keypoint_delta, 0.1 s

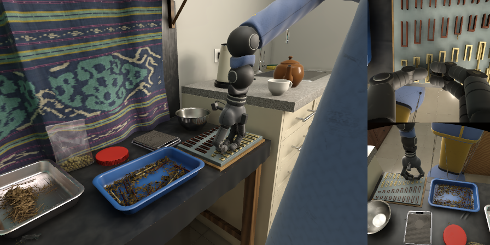R 138 351 678, -12 99 12, 71 0 70, 3, tips 0 -14 159, 15 12 161, -15 12 160. Base. Camera 385, -1 34 94, 100 4 0

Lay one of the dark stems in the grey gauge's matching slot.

R499496499497500497504500504t500501500i500500500m500500500 B500500500
